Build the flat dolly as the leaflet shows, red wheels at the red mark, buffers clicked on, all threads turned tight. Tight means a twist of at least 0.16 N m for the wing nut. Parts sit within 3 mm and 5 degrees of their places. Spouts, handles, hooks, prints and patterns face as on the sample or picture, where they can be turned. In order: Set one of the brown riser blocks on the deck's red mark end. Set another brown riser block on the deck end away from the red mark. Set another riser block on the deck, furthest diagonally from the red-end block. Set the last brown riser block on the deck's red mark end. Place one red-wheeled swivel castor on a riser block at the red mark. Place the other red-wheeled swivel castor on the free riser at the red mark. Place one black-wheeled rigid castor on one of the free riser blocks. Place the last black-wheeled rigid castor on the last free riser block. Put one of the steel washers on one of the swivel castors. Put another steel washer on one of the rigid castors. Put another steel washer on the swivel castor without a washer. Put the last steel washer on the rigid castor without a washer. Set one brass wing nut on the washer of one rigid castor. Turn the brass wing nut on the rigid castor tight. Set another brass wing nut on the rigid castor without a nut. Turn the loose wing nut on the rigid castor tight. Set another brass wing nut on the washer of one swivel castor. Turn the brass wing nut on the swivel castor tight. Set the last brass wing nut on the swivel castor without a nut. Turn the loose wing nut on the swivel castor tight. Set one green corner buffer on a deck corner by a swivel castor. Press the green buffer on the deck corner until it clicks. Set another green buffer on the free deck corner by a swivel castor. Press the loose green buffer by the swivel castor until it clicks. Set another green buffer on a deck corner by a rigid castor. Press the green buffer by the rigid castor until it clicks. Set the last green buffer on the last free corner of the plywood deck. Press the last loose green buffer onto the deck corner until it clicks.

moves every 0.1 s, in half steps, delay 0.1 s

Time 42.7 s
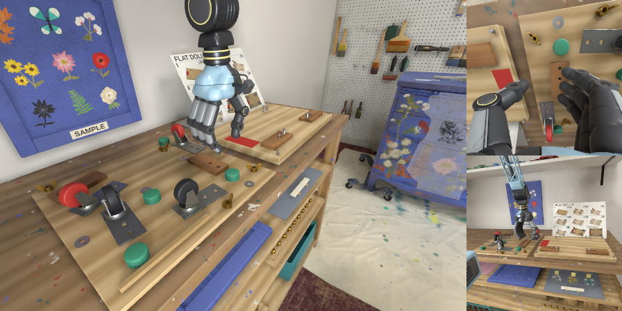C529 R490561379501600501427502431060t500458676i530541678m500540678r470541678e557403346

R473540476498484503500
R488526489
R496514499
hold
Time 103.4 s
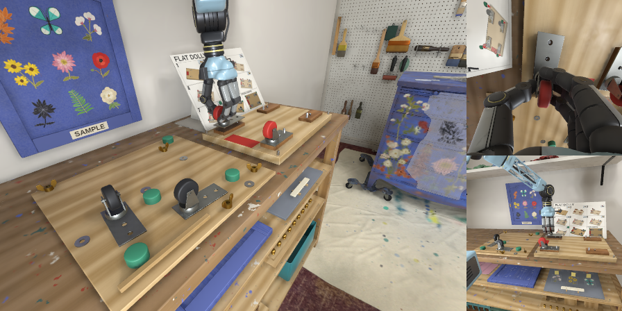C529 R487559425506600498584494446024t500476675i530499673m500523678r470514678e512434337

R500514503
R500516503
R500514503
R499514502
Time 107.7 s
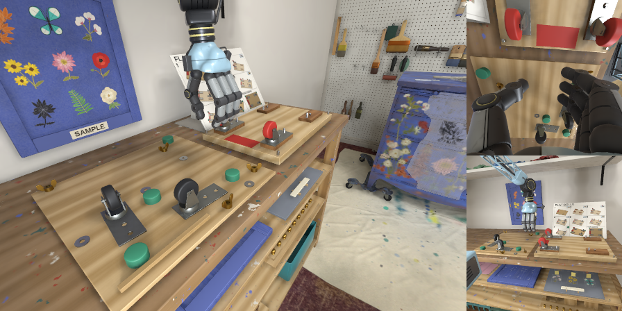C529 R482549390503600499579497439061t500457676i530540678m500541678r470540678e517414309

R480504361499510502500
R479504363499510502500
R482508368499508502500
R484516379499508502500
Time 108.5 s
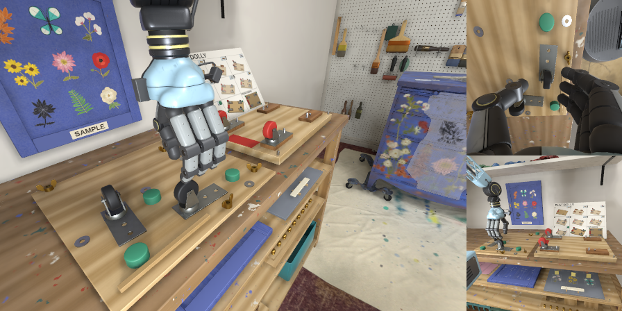C529 R476553339500600500571500430061t500457676i530540678m500541678r470540678e524405275

R501510498e497508456
hold
hold
R499504504
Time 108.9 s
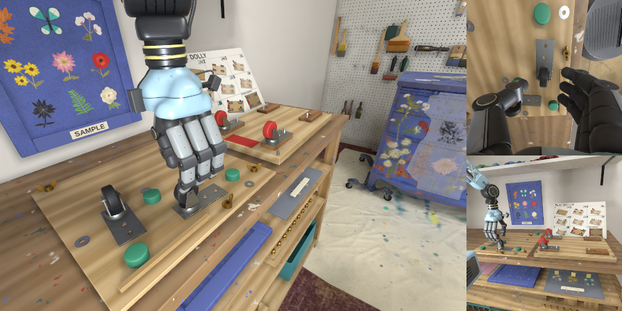C529 R475555337500600500571500429061t500457676i530540678m500541678r470540678e523406273

hold
hold
R500518503t500502500i500498500m500498500r500498500
R499532504500498500500t500505500i500495500m500495500r500495500
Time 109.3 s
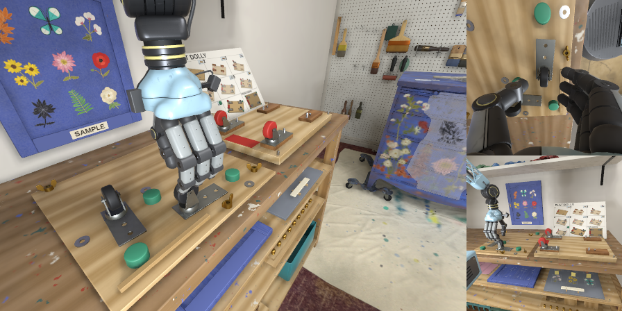C529 R475556337500600500571500429061t500457676i530540678m500541678r470540678e522407273

R499548504
R501554506t500505500i500495500m500495500r500495500
R502552504t500505500i500495500m500495500r500495500
R502546504t500505500i500495500m500495500r500495500
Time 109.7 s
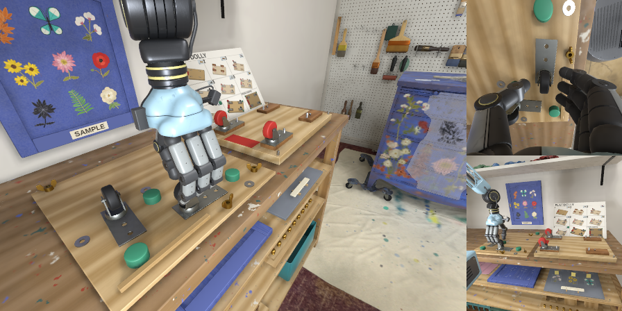C529 R475563337500600500571500430052t500461676i530535678m500536678r470536678e518410275

R502534501t500505500i500495500m500495500r500495500
R502526501t500505500i500495500m500495500r500496500
Rt500505500i500496500m500495500r500496500
Rt500505500i500496500m500495500r500496500
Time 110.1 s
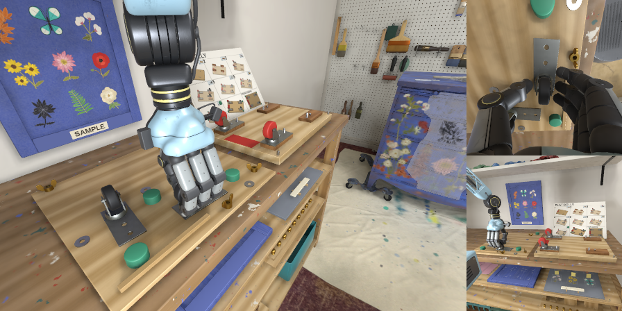C529 R475571337500600500571500430041t500466676i530530678m500531678r470530678e514414278

Rt500505500i500496500m500495500r500496500
R500504503t500505500i500496500m500495500r500496500
Rt500505500i500496500m500495500r500496500
Rt500505500i500496500m500495500r500496500
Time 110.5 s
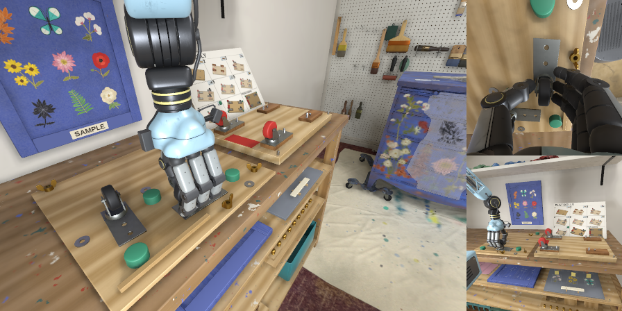C529 R475571337500600500571500430029t500472676i530525678m500524678r470525678e514414278

Rt500505500i500496500m500501500r500496500
Rt500499500i500496500m500501500r500496500
Ri500496500r500496500
Ri500496500r500496500
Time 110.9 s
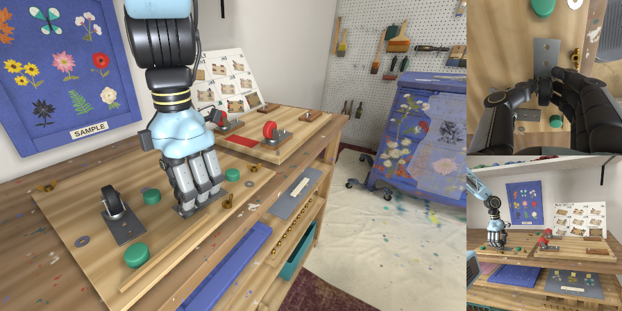C529 R475571337500600500571500430027t500474676i530521678m500525679r470521678e514414278

Ri500496500r500496500
Ri500496500r500496500
Ri500496500r500496500
Ri500496500r500496500
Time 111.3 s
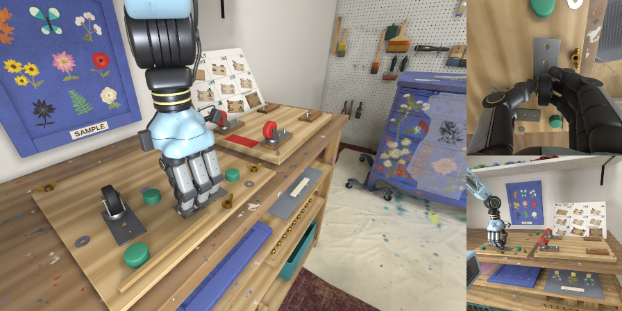C529 R475571337500600500571500430029t500472676i530516678m500525678r470517678e514414278

Ri500496500r500496500
Ri500496500r500495500
Ri500495500r500495500
Rt500501500i500495500r500499500
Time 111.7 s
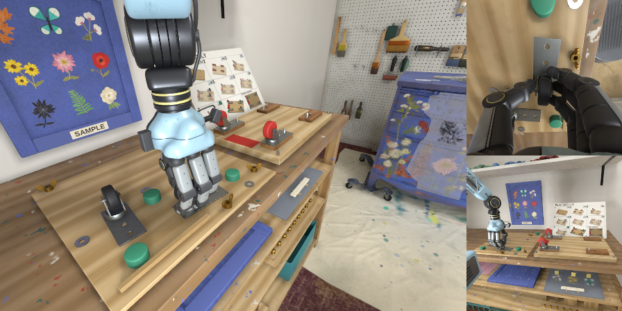C529 R475571337500600500571500430029t500472676i530512678m500525678r470513678e514414278

Rt500504499i500499500m500497499r500499499
Rt500509497i500498498m500495498r500497498
Rt500510497i500498498m500494498r500495498
Rt500510496i500497498
Rt500511496i500497499m500493498r500494498
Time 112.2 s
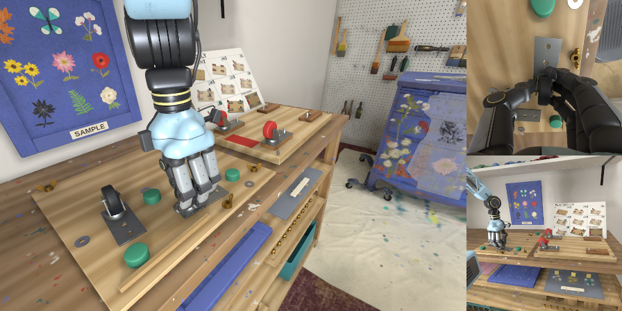C529 R475571337500600500571500430025t500475675i530508677m500524678r470511678e514414278

Rt500513496i500496499m500492498r500494498
Rt500513496m500491498
Rt500513495i500496498m500490497r500493497
Rt500514495i500496498m500489497
Ri500495498m500488497r500492497
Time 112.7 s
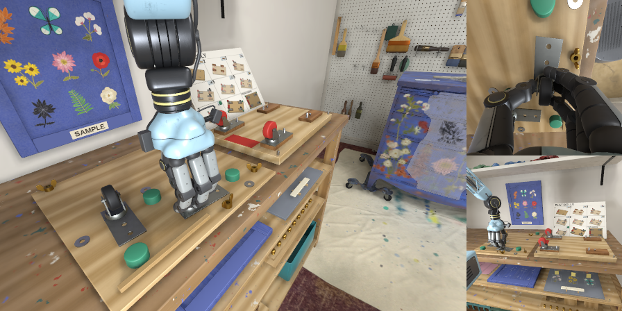C529 R475571337500600500571500430024t500476675i530507677m500524678r470510677e514414278

Rt500515495
R500500503
R500496503i500497499
R500490503m500488496
R502490504
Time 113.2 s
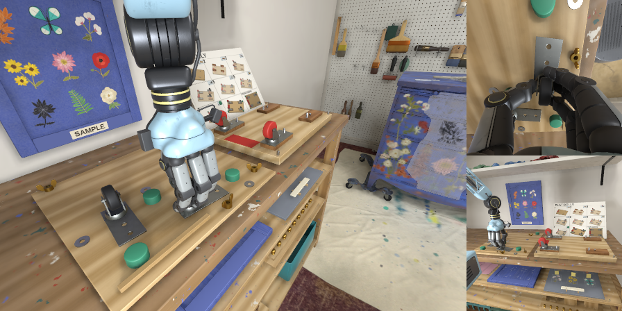C529 R475570337500600500571500430024t500476675i530506677m500524678r470509677e514413278

R502488504i500496498
R504478505t500516494m500487496
R506462509500496500500t500518493i500495498m500486496r500491497
R518442523500484500500
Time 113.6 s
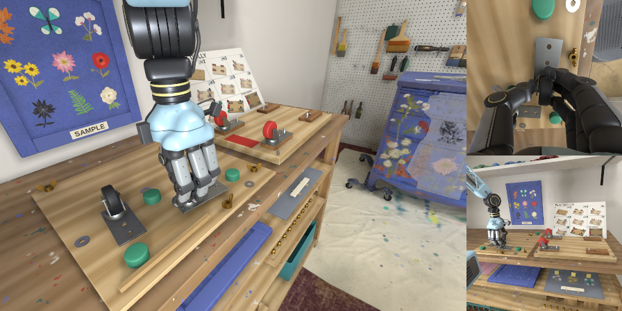C529 R475567338500600500571500430024t500476675i530506676m500524678r470509677e516412277

R531426539498470499500t500519492i500494498m500485495r500491496
R552420566498454499500
R566424583501440498500
R578440598501430498500
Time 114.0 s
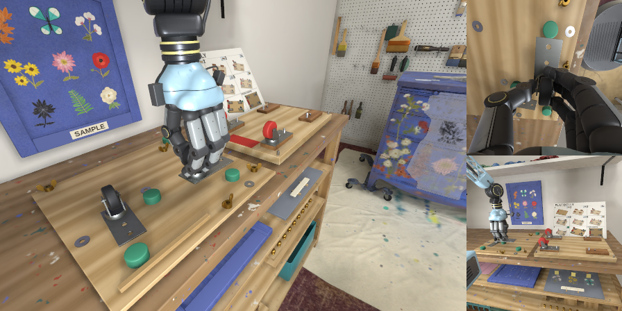C529 R481552345499600500584500446024t500477675i530506677m500524678r470508677e527403281

R580456602500426497500
R578478601500428497500
R574492593500432500500
R570498585500434500500
